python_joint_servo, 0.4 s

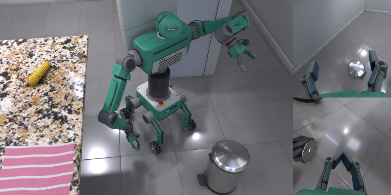R joints 23 42 58 84 134 -65 142, 203 -348 155, 70 2 -71, 3 -100 0, 0. L joints 124 19 92 91 67 99 83, 588 117 1027, 78 24 -57, 30 -96 0, 116. Torso joints 18. Base. Camera 1126 -969 1951, -54 41 -74, 60 80 0
right.servo_j([0.409, 0.740, 1.005, 1.466, 2.340, -1.141, 2.479])
right.gripper.move(0.000)
left.servo_j([2.161, 0.335, 1.613, 1.597, 1.165, 1.736, 1.441])
left.gripper.move(0.116)
torso.move(0.018)
base.move(0.000, 0.000, 0.000)

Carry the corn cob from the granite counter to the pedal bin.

right.servo_j([0.408, 0.739, 1.006, 1.466, 2.341, -1.142, 2.478])
left.servo_j([2.160, 0.337, 1.613, 1.599, 1.164, 1.734, 1.441])
base.move(-0.064, 0.041, -0.246)
